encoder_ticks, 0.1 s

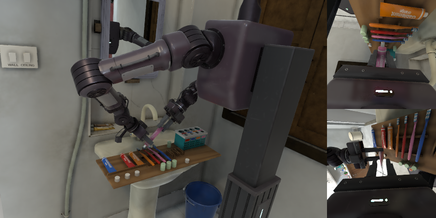R joints 69 36 -108 112 -23 -11 -30, 351 82 199, 4 70 -71, -1 -71 -70, 26. L joints 37 66 -77 104 -40 14 24, 354 147 137, -3 -71 -71, 100 -3 0, 24. Torso joints 830. Base. Camera -432 693 623, 75 -58 -31, -58 -81 11
2829,2452,822,3322,1785,1928,1708,26,2473,2799,1175,3233,1598,2213,2319,24,830,0,0,2048

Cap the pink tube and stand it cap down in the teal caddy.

2809,2420,819,3288,1801,1920,1696,26,2473,2799,1175,3233,1598,2212,2320,22,830,0,0,2048
